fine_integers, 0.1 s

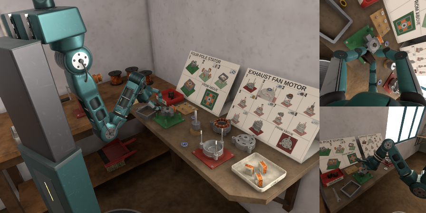R 472 -56 125, 61 -27 -74, -1 -94 34, 32, tips 0 -27 152, 15 9 149, -24 14 152. Base. Camera -423 -743 732, 70 53 -49, 56 -82 -9
47238,-5578,12548,26600,1473,9128,3202,0,-2698,15214,1542,890,14858,-2437,1407,15182,0,0,0

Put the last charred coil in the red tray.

51677,-3626,13423,26612,1470,9101,1702,0,-1946,14937,1585,923,14845,-1435,806,14781,-2,0,1
